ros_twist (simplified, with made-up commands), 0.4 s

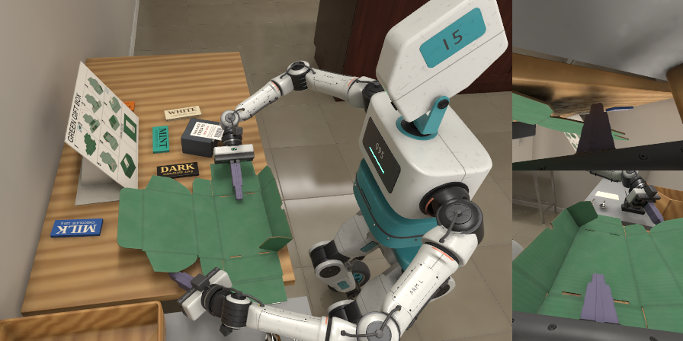R 488 -153 19, 0 86 -52, 100 2 2, 0. L 700 114 33, 54 -70 -46, 79 61 0, 0. Base. Camera 623 711 1018, -15 -69 -71, -98 17 4

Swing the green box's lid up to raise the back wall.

right_twist: {linear: {x: 0.000, y: 0.000, z: 0.000}, angular: {x: 0.00, y: 0.00, z: 0.00}}
right_gripper: {position: 0.000}
left_twist: {linear: {x: -0.106, y: -0.017, z: 0.186}, angular: {x: -0.28, y: -0.12, z: -0.99}}
left_gripper: {position: 0.000}
cmd_vel: {linear: {x: 0.000, y: 0.000}, angular: {z: 0.000}}
